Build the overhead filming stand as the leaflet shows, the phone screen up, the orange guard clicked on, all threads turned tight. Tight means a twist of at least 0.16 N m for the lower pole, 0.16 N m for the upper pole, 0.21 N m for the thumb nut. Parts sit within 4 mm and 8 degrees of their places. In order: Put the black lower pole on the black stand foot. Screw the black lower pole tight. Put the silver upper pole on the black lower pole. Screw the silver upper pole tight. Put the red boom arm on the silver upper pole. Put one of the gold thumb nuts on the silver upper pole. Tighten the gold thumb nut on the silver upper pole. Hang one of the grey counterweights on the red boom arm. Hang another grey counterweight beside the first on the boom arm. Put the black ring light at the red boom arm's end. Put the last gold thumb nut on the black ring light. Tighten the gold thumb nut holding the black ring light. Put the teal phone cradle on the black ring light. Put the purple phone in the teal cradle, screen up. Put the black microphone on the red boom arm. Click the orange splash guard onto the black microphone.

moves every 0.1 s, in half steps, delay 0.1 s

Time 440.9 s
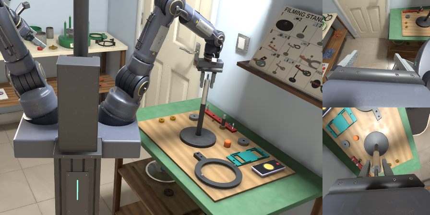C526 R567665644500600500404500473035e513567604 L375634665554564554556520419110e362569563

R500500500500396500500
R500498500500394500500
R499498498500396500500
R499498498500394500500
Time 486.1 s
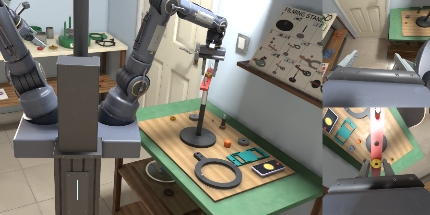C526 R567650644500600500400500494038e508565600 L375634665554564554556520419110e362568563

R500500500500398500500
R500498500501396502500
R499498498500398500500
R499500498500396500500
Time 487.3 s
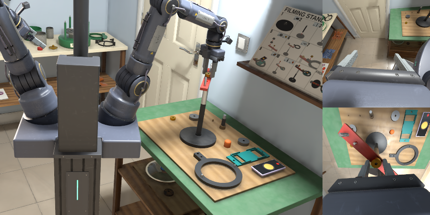C526 R567650644500600500574500433038e509565600 L375634665554564554556520419110e362568563

R499498498500396500500
R500498500500396500500
R499500498500396500500
R499500498500398500500
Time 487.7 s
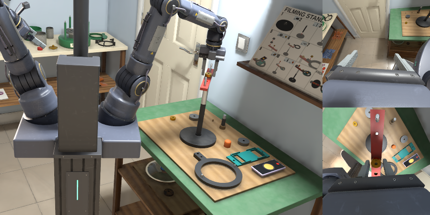C526 R567650644500600500600500506038e509566599 L375634665554564554556520419110e362568563

R498498501500398500500
R500498500500404500500
R499500498500438500500
hold
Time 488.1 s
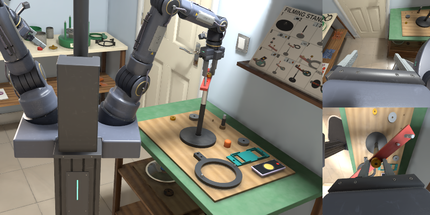C526 R567650644500600500571501570038e509566599 L375634665554564554556520419110e362568563

hold
R499498498502500499461
hold
hold
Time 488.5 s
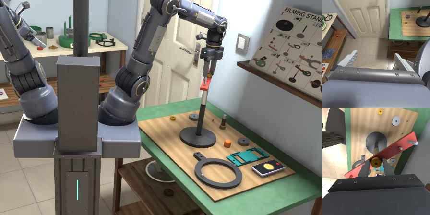C526 R567650644500600500569500573037e509566599 L375634665554564554556520419110e362568563

hold
hold
hold
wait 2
R500500500500544500500
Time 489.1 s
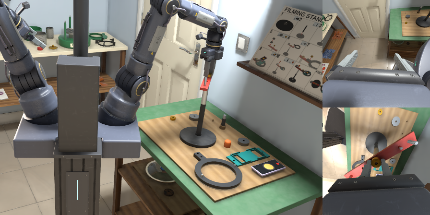C526 R567650644500600500572500569028e509566599 L375634665554564554556520419110e362568563

R500500500500588500500
R500500500500600500500
R499500498500602500500
R500500500500604500500
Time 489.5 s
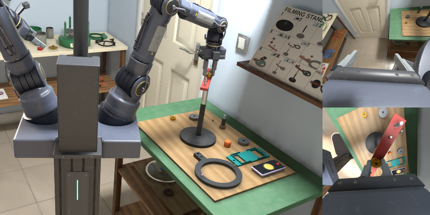C526 R567650644500600500600500510028e509566599 L375634665554564554556520419110e362568563

R500500500500604500500
R500500500500602500500
R500500500500604500500
R500500500500604500500
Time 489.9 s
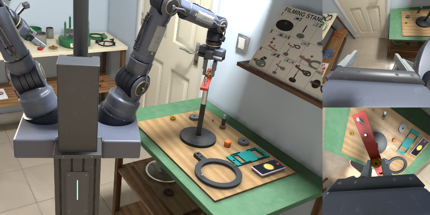C526 R567650644500600500577500436028e509566599 L375634665554564554556520419110e362568563

R500500500500604500500
R500500500500604500500
R501500497500602500500
R501500497500602500500
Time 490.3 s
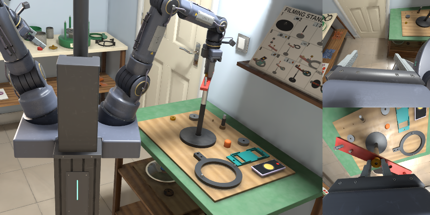C526 R567650644500600500510500401028e509565599 L375634665554564554556520419110e362568563

R501500497500604500500
R501500497500606500500
R499500498500602500500
R501500497500604500500
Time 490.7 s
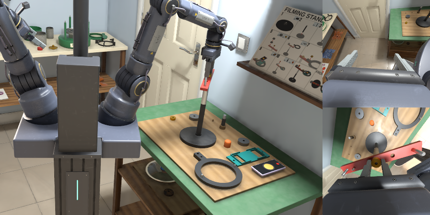C526 R567650644500600500437500422028e508565599 L375634665554564554556520419110e362568563

R501500497500606500500
R499500498500604500500
R499500498500602500500
R499500498500604500500
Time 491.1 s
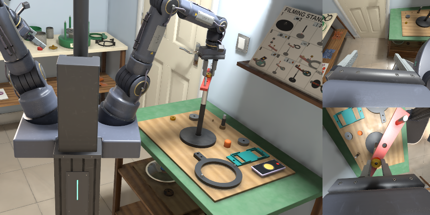C526 R567650644500600500401500490028e508565600 L375634665554564554556520419110e362568563

R499500498500604500500e496500508
R499500498500602500500
R501500497500596500510
R499500498500560500500
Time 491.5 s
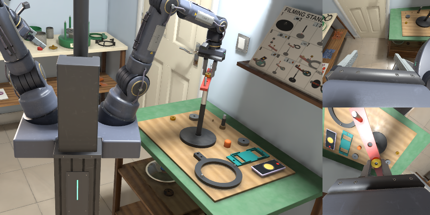C526 R567650644500600500421500562028e508565601 L375634665554564554556520419110e362569563

R499500498500522500500
hold
hold
hold
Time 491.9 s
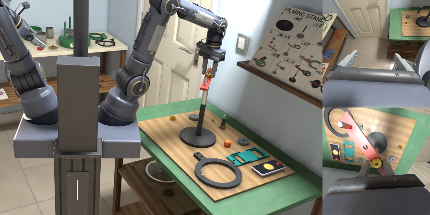C526 R567650644500600500428500569038e508565601 L375634665554564554556520419110e362569563

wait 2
R499498498500456500500
R499498498500412500500
R500498500500398500500
R500500500500398500500
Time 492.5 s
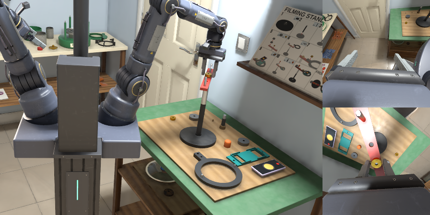C526 R567650644500600500403500524038e508565600 L375634665554564554556520419110e362569563

R499500498500396500500
R497500499500394500500
R499498498500396500500
R499498498500394500500
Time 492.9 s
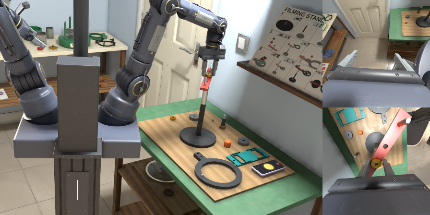C526 R567650644500600500414500448038e508565600 L375634665554564554556520419110e362569563

R500498500500394500500
R499500498500394500500
R499500498500398500500
R499498498500396500500
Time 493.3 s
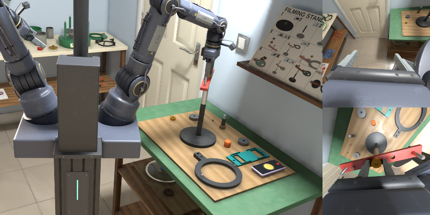C526 R567650644500600500478500402038e508565600 L375634665554564554556520419110e362569563

R499498498500398500500
R500500500500396500500
R500500500500396500500
R500498500500396500500
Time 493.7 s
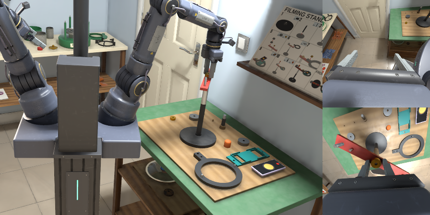C526 R567650644500600500554500416038e509566600 L375634665554564554556520419110e362569563

R499498498500398500500
R499500498500396500500
R497500499500394500500
R499500498500396500500
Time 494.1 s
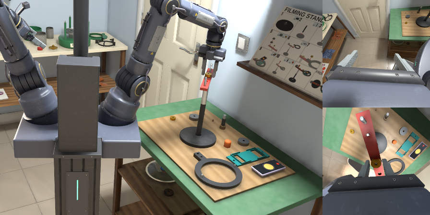C526 R567650644500600500598500478038e509566599 L375634665554564554556520419110e362569563

R499498498500396500500
R499498498499396498500
R499498498499396498500
R498500501500398500500
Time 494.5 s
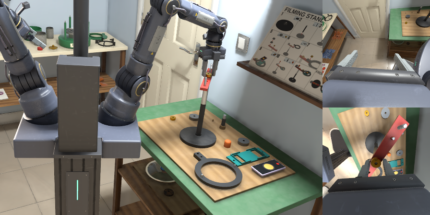C526 R567650644500600500583500555038e509566599 L375634665554564554556520419110e362569563

R500500500500398500500
R500500500500396500500
R499498498500396500500
R499498498500396500500
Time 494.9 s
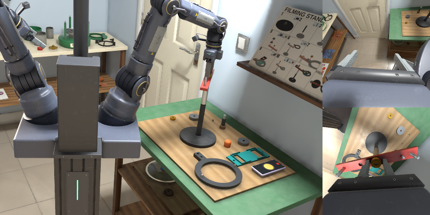C526 R567650644500600500521500598038e509566599 L375634665554564554556520419110e362569563

R499498498500394500500
R499500498500404500500
R499500498500438500500
R499498498500478500500
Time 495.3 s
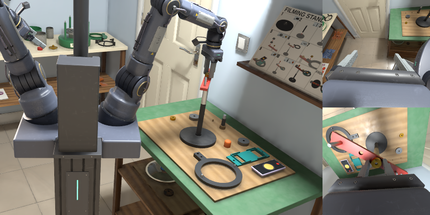C526 R567651644500600500456500590038e509566599 L375634665554564554556520419110e362569563

hold
R500498500500500500461
hold
hold
hold
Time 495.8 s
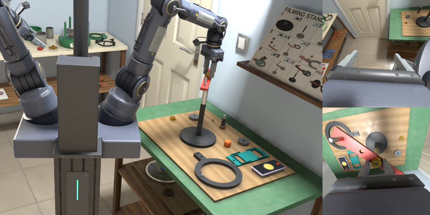C526 R567650644500600500455500589036e509566599 L375634665554564554556520419110e362569563

hold
hold
R499500498
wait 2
R499500498500546500500
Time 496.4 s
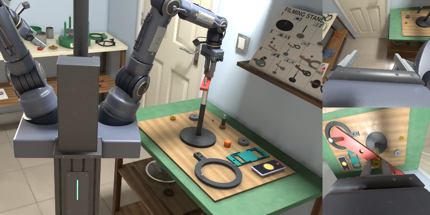C526 R567650644500600500455500589029e509566599 L375634665554564554556520419110e362569563

R499500498500590500500
R499500498500604500500
R499500498500606500500
R499500498500604500500
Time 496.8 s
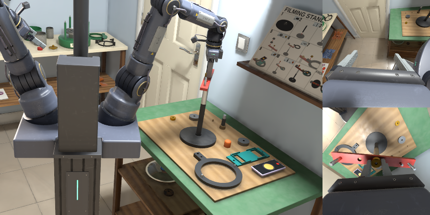C526 R567650644500600500527500596029e509566599 L375634665554564554556520419110e362569563

R500500500500604500500
R500500500500606500500
R500500500499604498500
R499500498499606498500
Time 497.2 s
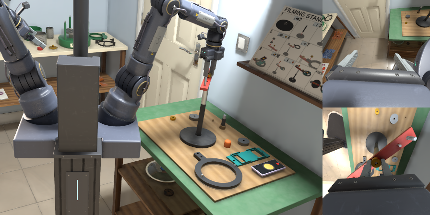C526 R567650644500600500587501549029e509566599 L375634665554564554556520419110e362569563

R499500498500606500500
R500500500500608500500
R500500500499606498500
R500500500499608498500
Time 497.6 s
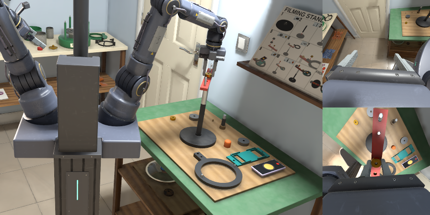C526 R567650644500600500595500470029e509566599 L375634665554564554556520419110e362569563

R500500500500604500500
R502500499500604500500
R499500498499606498500
R499500498499606498500
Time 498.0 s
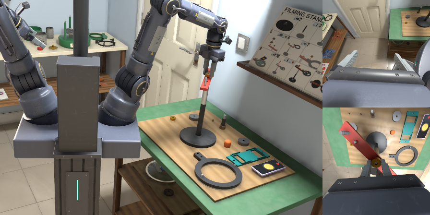C526 R567650644500600500546500411029e509566599 L375634665554564554556520419110e362569563

R502500499500606500500
R502500499500606500500
R501500497499604498500
R501500497500586500500
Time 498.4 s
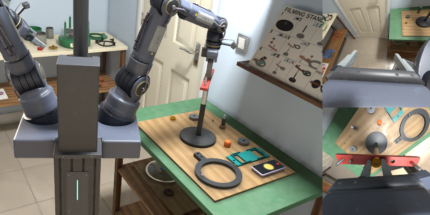C526 R567650644500600500470500405029e509566599 L375634665554564554556520419110e362569563

R499500498500570500500
R497500499500550500500
R499500498500536500500
R500500500
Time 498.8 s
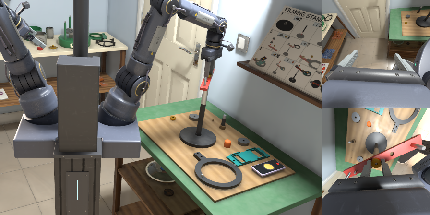C526 R567650644500600500436500423028e509566599 L375634665554564554556520419110e362569563

R500500500500510500500
R499500498500506500500
hold
R499500498500508500500
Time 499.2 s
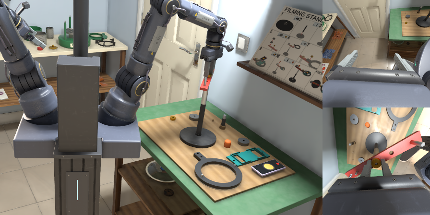C526 R567650644500600500434500425028e509566599 L375634665554564554556520419110e362569563

R500500500500526500500
R500500500500544500500
R499500498500534500500
hold
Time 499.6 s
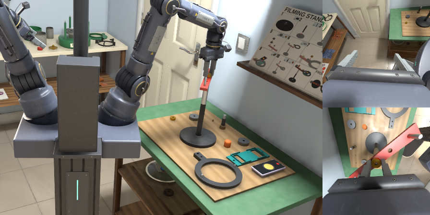C526 R567651644500600500420500440029e509566599 L375634665554564554556520419110e362569563

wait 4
R499502498
hold
hold
R500502500500502500511
hold
hold
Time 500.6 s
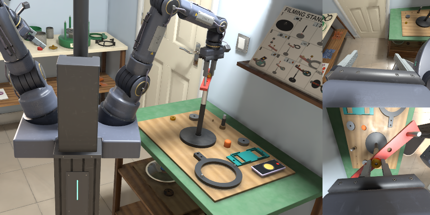C526 R567651644500600500420500441030e509566599 L375634665554564554556520419110e362569563

hold
hold
hold
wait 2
R501470497500498500533
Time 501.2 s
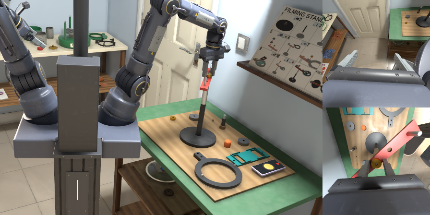C526 R567651644500600500419500441040e509566599 L375634665554564554556520419110e362569563

R511446490499492498500
R540458468497482492500
R571482448494472489500
R582510438492468490500
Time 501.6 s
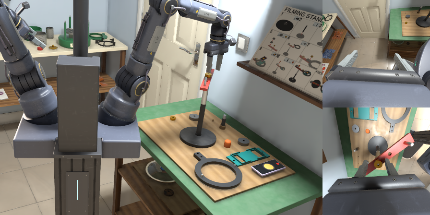C526 R576643638505600498428502431065e509566599 L375634665554564554556520419110e362569563

R583528435492468490500
R578542435494468489500
R568550437496470489500
R561562435497472491500
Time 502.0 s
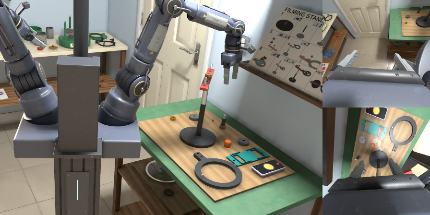C526 R593651625513599496446503416073e515568605 L375634665554564554556520419110e362569563

R554570438498472490500
R545578447499472492500e542522515
R537588456499472492500
R533596473500472494500
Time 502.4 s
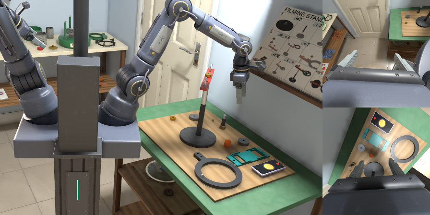C526 R604669613519598498465505406073e524573610 L375634665554564554556520419110e362569563

R527598492500472494500
R526598514500472494500
R527592533500472496500
R529588549499472496500
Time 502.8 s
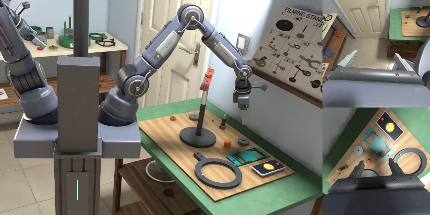C526 R610691615523597503486506401073e538583613 L375634665554564554556520419110e362569563

R528582560499470496500
R527576567497470497500
R527572569497470497500
R526568569496470500500
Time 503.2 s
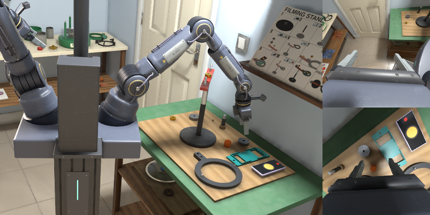C526 R617708630523597506509504401073e549596619 L375634665554564554556520419110e362569563

R522564560496472500500
R517554545497476497500
R512540527497482497500
R506520511
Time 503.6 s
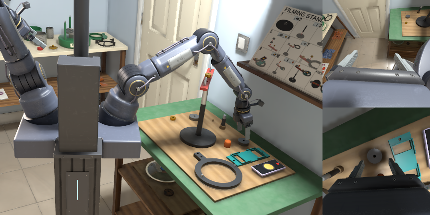C526 R621721640523597507527500404073e555607624 L375634665554564554556520419110e362569563

R501504502500498500500
hold
R499496498
R500500500
